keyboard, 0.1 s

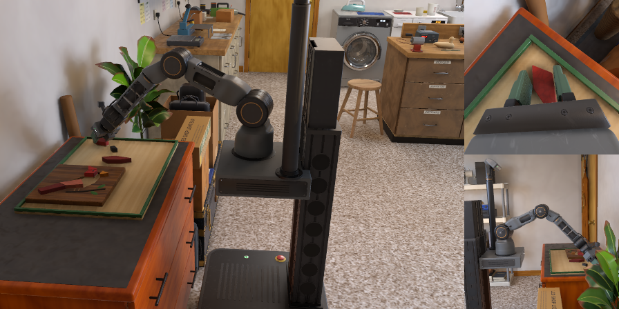R -535 710 1746, -53 67 53, 71 0 71, 39. Base. Camera 755, 1 41 91, 100 -1 0

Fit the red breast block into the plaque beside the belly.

> x7
